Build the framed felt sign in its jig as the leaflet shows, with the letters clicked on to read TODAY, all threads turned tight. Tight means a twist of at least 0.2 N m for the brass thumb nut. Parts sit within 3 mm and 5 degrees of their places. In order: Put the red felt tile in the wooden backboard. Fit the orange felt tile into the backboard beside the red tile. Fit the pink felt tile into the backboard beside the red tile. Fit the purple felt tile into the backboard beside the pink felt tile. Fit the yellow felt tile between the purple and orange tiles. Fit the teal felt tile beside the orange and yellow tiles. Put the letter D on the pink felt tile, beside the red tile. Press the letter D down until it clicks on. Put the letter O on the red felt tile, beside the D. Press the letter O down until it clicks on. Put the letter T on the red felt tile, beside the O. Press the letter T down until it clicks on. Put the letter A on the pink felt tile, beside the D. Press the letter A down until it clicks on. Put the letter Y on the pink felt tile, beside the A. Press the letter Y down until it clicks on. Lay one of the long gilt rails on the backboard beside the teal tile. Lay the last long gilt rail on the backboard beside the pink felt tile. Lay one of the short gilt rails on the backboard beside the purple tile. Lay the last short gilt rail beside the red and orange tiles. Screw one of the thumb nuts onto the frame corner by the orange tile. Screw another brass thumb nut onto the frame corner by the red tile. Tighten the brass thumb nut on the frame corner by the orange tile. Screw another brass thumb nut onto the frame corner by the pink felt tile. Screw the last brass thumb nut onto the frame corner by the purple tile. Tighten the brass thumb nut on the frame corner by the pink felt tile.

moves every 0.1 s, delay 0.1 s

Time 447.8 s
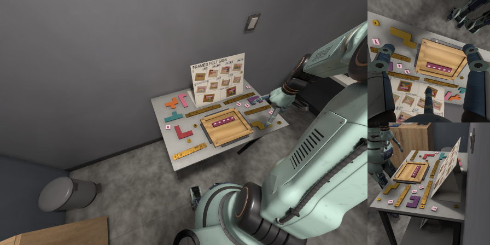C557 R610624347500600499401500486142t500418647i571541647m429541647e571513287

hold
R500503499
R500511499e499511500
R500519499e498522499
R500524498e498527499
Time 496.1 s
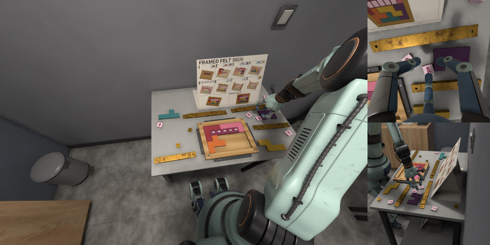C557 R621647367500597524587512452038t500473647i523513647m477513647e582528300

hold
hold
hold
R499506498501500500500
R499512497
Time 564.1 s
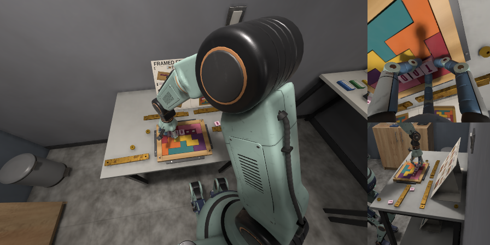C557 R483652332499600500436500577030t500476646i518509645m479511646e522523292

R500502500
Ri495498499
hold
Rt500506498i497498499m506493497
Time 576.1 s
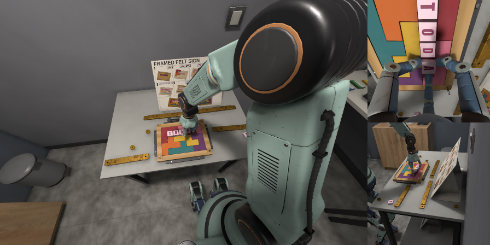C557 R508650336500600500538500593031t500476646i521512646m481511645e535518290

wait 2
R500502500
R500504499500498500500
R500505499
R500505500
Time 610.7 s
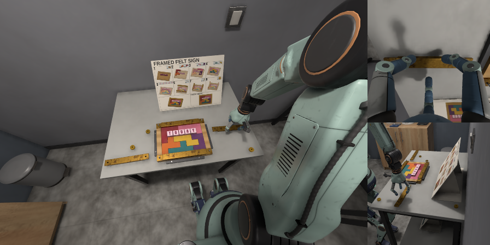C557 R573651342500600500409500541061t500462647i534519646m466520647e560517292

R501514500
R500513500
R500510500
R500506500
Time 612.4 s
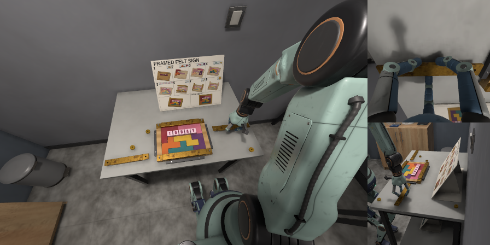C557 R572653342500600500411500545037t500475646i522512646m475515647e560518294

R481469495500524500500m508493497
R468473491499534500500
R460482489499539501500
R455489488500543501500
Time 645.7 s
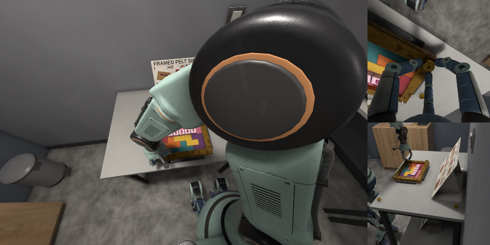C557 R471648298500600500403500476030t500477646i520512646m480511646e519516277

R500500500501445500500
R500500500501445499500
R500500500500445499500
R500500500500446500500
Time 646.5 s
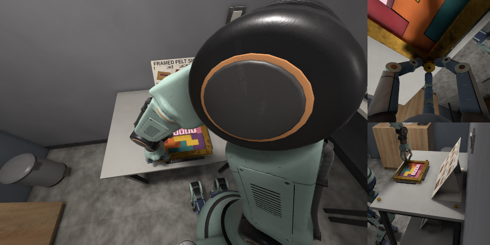C557 R471648298500600500533500406030t500477646i520512646m480511646e519516277

R500501500500450500500
R500501500500469500500
hold
hold
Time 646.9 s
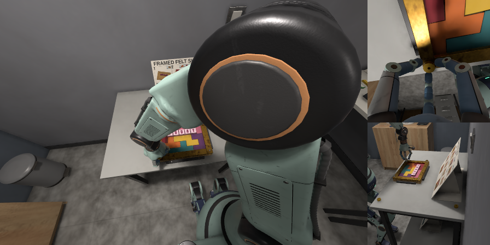C557 R471649298500600500585500448030t500477646i520512646m480511646e519516277

hold
R500500500500506500500t500504500i497498500m504498500
R500500500500511500500
R500500500500513500500t500504500m504498500
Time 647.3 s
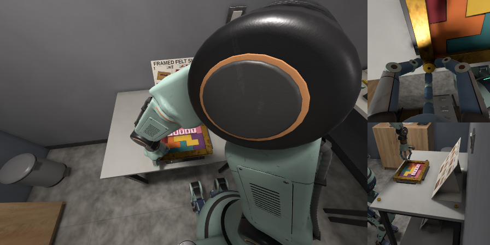C557 R471649298500600500583500445029t500478646i519511646m480511647e519516277

R500500500500515500500t500504501i497498501m501500500
R500500500500526500500t500504501i497498501
R500500500500538500500t500501500i499500500m502498499
R500500500500547500500t500503497i495498497m507495497
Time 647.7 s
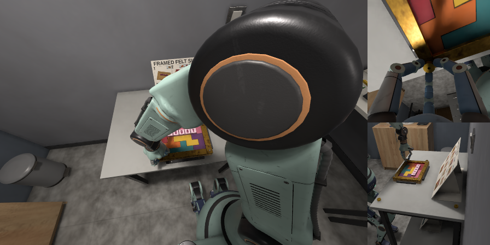C557 R471649298500600500559500419023t500482648i517509647m482511647e519516277

R500500500500552500500t500506496i490496495m511493495
R500500500500553500500t500508496i488495494m512492494
R500500500499554500500
R500500500499555500500m510493495
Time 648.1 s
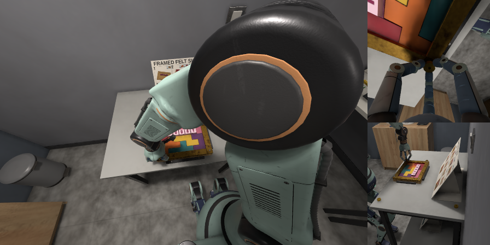C557 R472649298500600500485500401021t500483646i517509646m484510646e519516277

R500499501500555500500
R499499500500554500500
R499500500500554500500
R499500501500555500500
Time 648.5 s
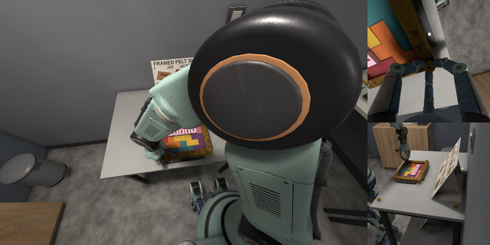C557 R472649298500600500423500436021t500483646i517508646m484510646e519516277

R500499501500555501500
R500499501500555501500
R499500501499555501500
R499500501499555500500i487497494m509493495
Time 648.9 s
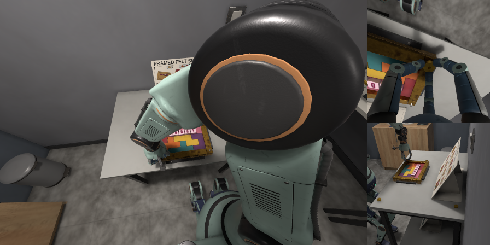C557 R472649298500600501401500514021t500483646i517508646m485510646e519516277

R500499501500555500500
R499499501500554500500
R500499501500555501500
R500500501500554501500
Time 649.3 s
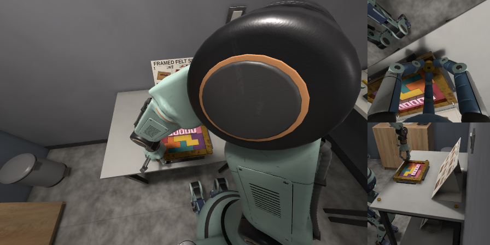C557 R472649298501600500444500583021t500482646i517508646m484509646e519516277

R500499501500554500500i489497495m509495496
R500499501500555500500
R500500501500555501500
R500499501500555501500
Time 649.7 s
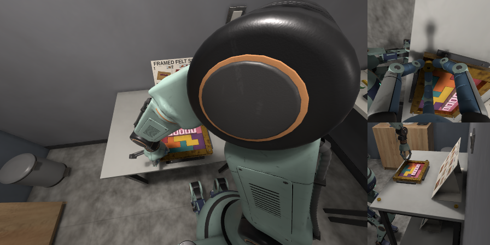C557 R472649298500600500533500594021t500482646i516508646m484509647e519516277

R500499501499555500500
R500500501499554500500
R500499501500555500500
R500499501500555500500
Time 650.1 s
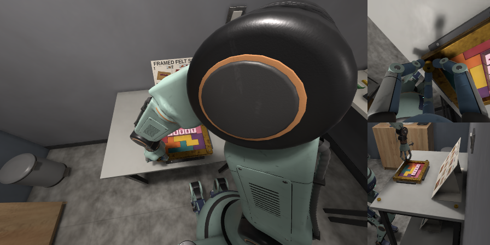C557 R471649298500600500592500539021t500482646i516509646m483509647e519516277

R500500501500550500500m511495495
R501499501500533500500
hold
hold
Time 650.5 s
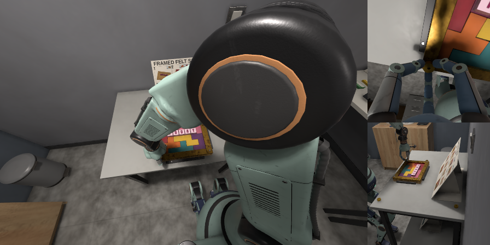C557 R472649298500600500598500481021t500482646i515509646m483509647e519516277

hold
R500500500501494500500t500504498i495498498m506497497
R500500500501489500500t500501500i499500500m501500500
R500499500500486500500t500498500i502501500m498501500
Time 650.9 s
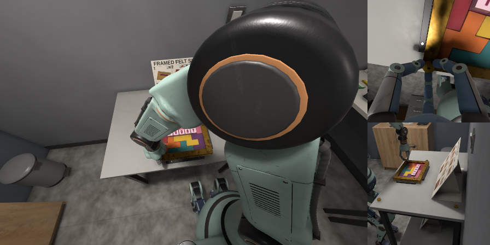C557 R471649298500600500599500486021t500482646i516510646m483509647e519516277

R500499500500484500500t500496500i504501500m497502500
R500499499500474500500
R500499499500462500500i501500500
R500500500500452500500t500498500i501501500m499501500
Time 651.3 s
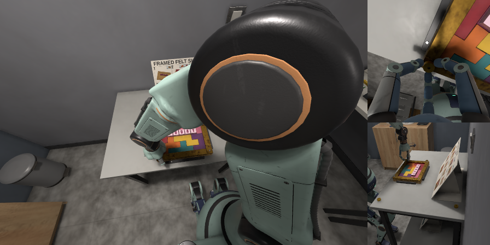C557 R471649298500600500598500520028t500478646i519511646m480510647e519516277

R500500500501445500500m500501500
R500500500501441500500
R500500500500441500500
R500500500500441499500
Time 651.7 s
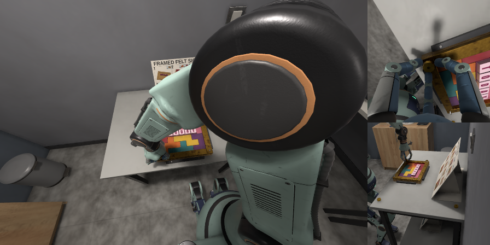C557 R471648298500600500560500580030t500477646i519511646m479511647e519516277

R500500500501441499500
R500500500500441500500i501500500
R500500500500442500500
R500500500500440500500
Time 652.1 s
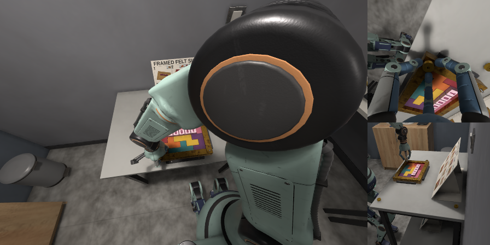C557 R471648298500600500475500597031t500477646i520512646m479511647e519516277

R500500500500440500500
R500500500501442500500
R500500500501441500500
R500500500500441499500
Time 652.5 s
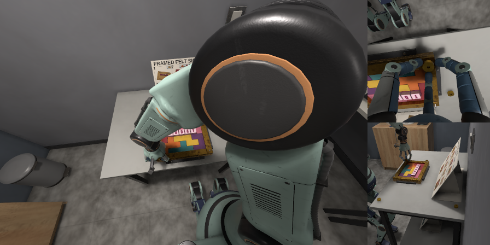C557 R471648298500600500405499530031t500477646i520512646m479511647e519516277

R500500500500442499500
R500500500500442500500
R500500500501441500500
R500500500501440500500
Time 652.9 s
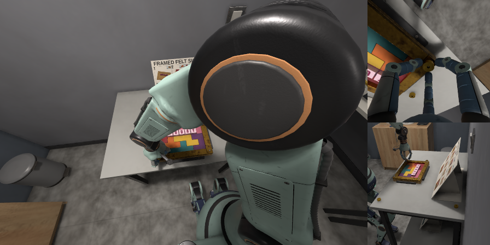C557 R471648298500600500417500445031t500477646i520512646m479511647e519516277

R500500500500441500500
R500500500500441500500
R500500500501441500500
R500500500501441500500
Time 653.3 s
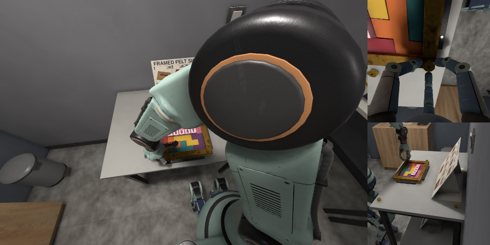C557 R471648298500600500480500402031t500477646i520512646m479511647e519516277

R500500500501441500500
R500501500500441500500
R500501500500445499500
R500501500501466500500
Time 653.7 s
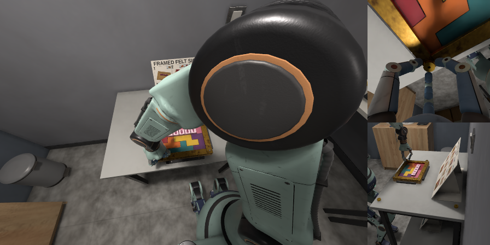C557 R471649298500600500565500424031t500477646i520512646m479511647e519516277

R500500500
R500499500500499500500
R500500500
R500500500500501500500t500504500i496498500m505497499
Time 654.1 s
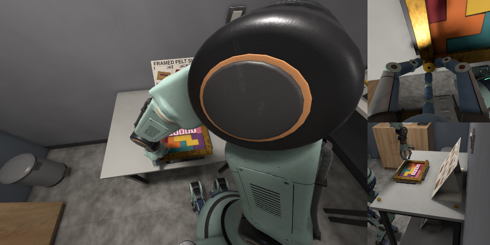C557 R471649298500600500584500446031t500477646i520512646m479511647e519516277

R500500500500505500500i492496500
R500500500500511500500t500504501i497498501m505498500
R500500500500513500500t500504500i501501500m502500500
R500500500500515500500t500505500m500501500
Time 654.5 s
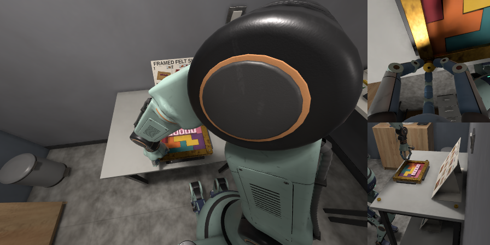C557 R471649298500600500580500439023t500481647i517509647m483510647e519516277

R500501500500526500500t500503498i493497497m504497497
R500501500499538500500t500505497i489494496m508493496
R501500500499549500500t500504497i491495497m507494497
R500500500500556500500t500505498i491495497m507495497
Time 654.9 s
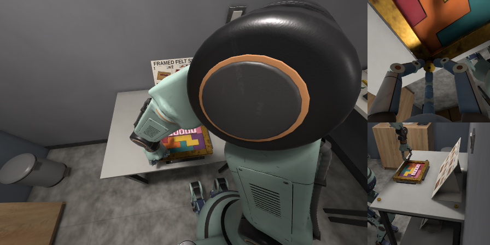C557 R471649298500600500551500414022t500482646i517509646m484510646e519516277

R500500500500558500500t500507497i491495496m509495496
R500500500500559500500i489495495m510494495
R500500500500559500500t500509496i488494494
R500500500500560500500
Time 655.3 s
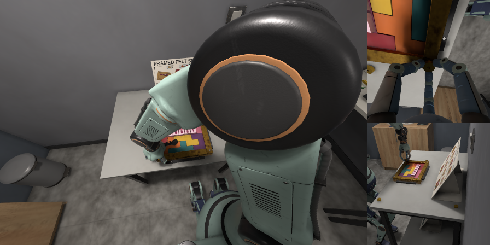C557 R471649298500600500468500405021t500482646i516509647m484509646e519516277

R500500500499560501500
R500500500499560501500
R500500500500559500500
R499500500500557500500
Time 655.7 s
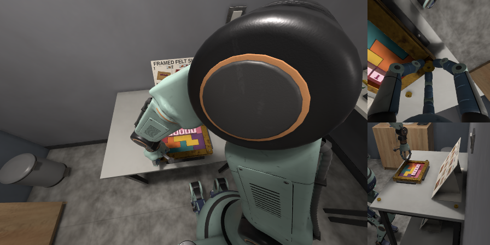C557 R471649298500600500405500468021t500482646i516509646m484509646e519516277

R499500500499560500500
R500500500499560501500
R500500500500558500500
R499500500500558500500
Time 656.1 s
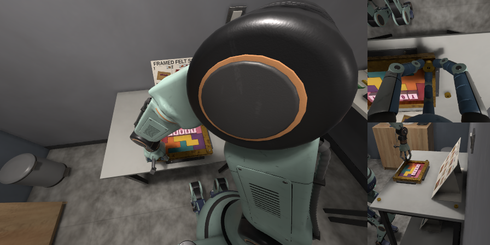C557 R471649298500600500415500553021t500482646i516509646m484509646e519516277

R499500500500558500500
R500500500500559501500
R500500500500558501500
R499500500499559500500
